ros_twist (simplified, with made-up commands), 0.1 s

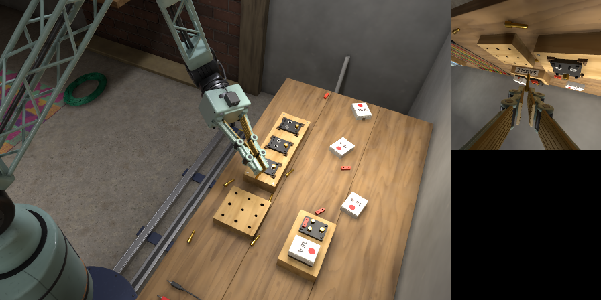R 507 -468 115, -51 -81 -31, 86 -47 -17, 9. Base. Camera -80 -689 886, 58 32 -75, 48 -88 0

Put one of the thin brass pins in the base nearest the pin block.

twist: {linear: {x: 0.099, y: 0.042, z: -0.023}, angular: {x: -0.49, y: -0.17, z: 1.12}}
gripper: {position: 0.000}
cmd_vel: {linear: {x: 0.000, y: 0.000}, angular: {z: 0.00}}
